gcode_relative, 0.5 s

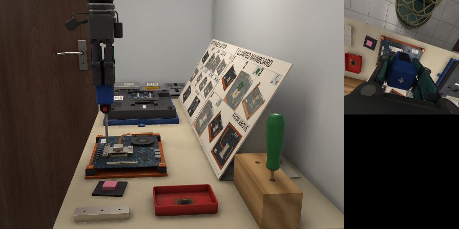R 507 139 218, 0 -1 -100, -32 95 -1, 42. Base. Camera 874 -703 365, -22 94 -26, 97 22 0

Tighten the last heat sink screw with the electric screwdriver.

G91 G1 X33.3 Y-6.0 Z20.9 A0.0 B-0.1 C-0.5 S36.1
